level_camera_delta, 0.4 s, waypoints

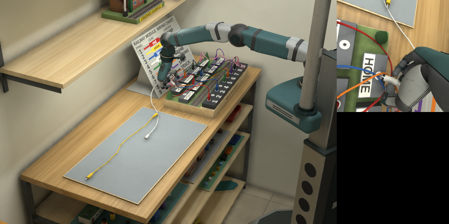R 26 1214 2248, 47 82 33, -73 57 -38, 10, tips 18 29 106, 18 65 108, 6 44 74. Base. Camera 2102, 0 52 85, 100 0 0

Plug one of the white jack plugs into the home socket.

R500500500500500500493t500505500i500495500m499500499
